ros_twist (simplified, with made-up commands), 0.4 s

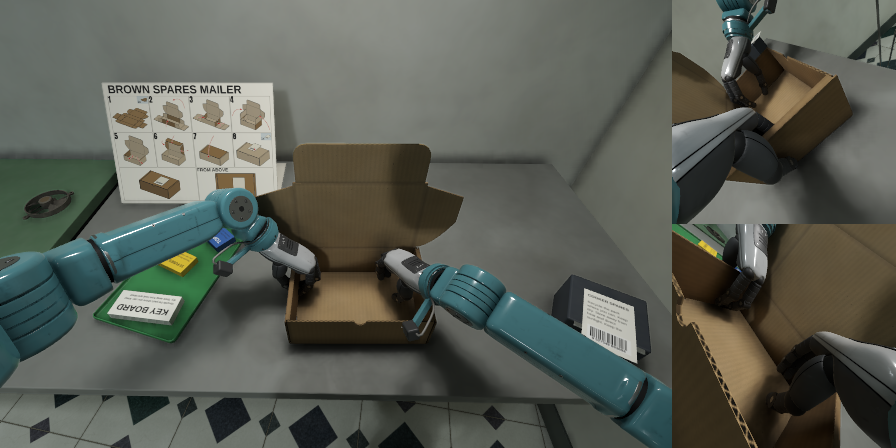R 524 -109 830, 24 11 -97, 87 42 26, 33, tips 15 23 124, 21 71 125, 4 71 125. L 524 81 823, 1 7 -100, 0 100 7, 3, tips 16 -38 122, 23 -56 124, 5 -57 122. Base. Head 0 45. Camera 145 0 1379, 71 0 -70, 0 -100 0

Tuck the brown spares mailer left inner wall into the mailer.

right_twist: {linear: {x: -0.036, y: 0.051, z: 0.113}, angular: {x: -0.17, y: 0.22, z: 0.90}}
right_gripper: {position: 0.018}
right_thumb: {thumb_x: 0.000, thumb_y: 0.012, thumb_z: 0.000}
right_index: {index_x: 0.000, index_y: -0.016, index_z: 0.000}
right_middle: {middle_x: 0.000, middle_y: -0.015, middle_z: 0.000}
left_twist: {linear: {x: -0.001, y: -0.001, z: -0.001}, angular: {x: 0.00, y: 0.00, z: 0.00}}
left_gripper: {position: 0.000}
left_thumb: {thumb_x: -0.008, thumb_y: 0.048, thumb_z: 0.030}
left_index: {index_x: 0.002, index_y: -0.029, index_z: 0.017}
left_middle: {middle_x: 0.000, middle_y: -0.016, middle_z: 0.009}
cmd_vel: {linear: {x: 0.000, y: 0.001}, angular: {z: -0.001}}
head: {pan: 0.00, tilt: 0.00}
